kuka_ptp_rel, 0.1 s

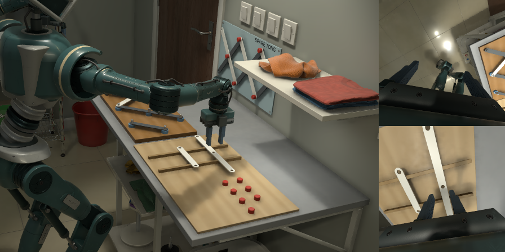R joints 108 86 -116 93 91 -82 -57, 389 -519 75, 0 0 -100, 90 -43 -1, 37. L joints 121 81 -95 120 -72 110 -113, 330 358 253, 0 0 -100, 42 -91 0, 110. Torso joints 323. Base. Camera -916 -1443 862, 71 57 -42, 65 -76 7

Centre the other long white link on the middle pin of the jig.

R: PTP_REL {A1 -0.74, A2 0.15, A3 -0.33, A4 -0.63, A5 -0.06, A6 1.26, A7 -0.97}
L: PTP_REL {A1 -0.02, A2 0.02, A3 -0.01, A4 -0.02, A5 -0.02, A6 -0.01, A7 -0.05}
